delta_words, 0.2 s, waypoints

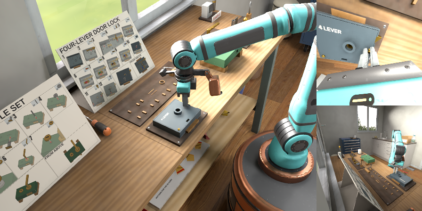R 66 828 971, 4 100 1, 15 -1 99, 8. Camera 1737, -3 65 76, 100 5 0

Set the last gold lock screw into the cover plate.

R right 1 down 2 tipaway 0 close 8
